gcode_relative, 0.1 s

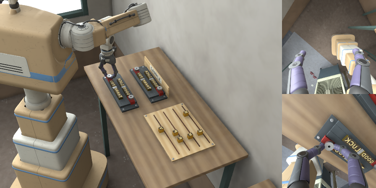R 285 -267 41, 0 0 -100, -21 -98 0, 19, tips 0 -18 145, 0 18 146. L 347 299 276, 0 0 -100, 0 -100 0, 126, tips 0 75 146, 0 -74 147. Base. Camera -1051 -837 1239, 70 21 -68, 28 -96 0

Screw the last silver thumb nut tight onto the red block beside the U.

T1 G91 G1 X0.3 Y0.8 Z-0.3 A0.0 B0.0 C-11.5 S4.4
T1 M100 (index) 0.0 1.2 1.0
